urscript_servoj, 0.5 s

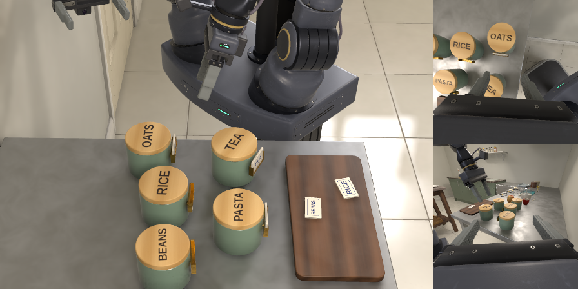R joints 4 8 -4 120 75 68 45, 411 -77 202, 28 95 -11, 96 -27 10, 110. L joints 59 -19 56 110 5 60 131, 385 213 175, 34 -11 -93, -65 -74 -15, 64. Torso joints 447. Camera 1056 937 903, -52 -53 -67, -72 70 0
servoj([0.0743, 0.1369, -0.0771, 2.1015, 1.3092, 1.1879, 0.7829]) # right
rq_move(0) # right
servoj([1.0267, -0.3403, 0.9818, 1.9232, 0.0793, 1.0512, 2.2851]) # left
rq_move(107) # left
set_torso([0.447])

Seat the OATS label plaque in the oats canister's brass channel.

halt
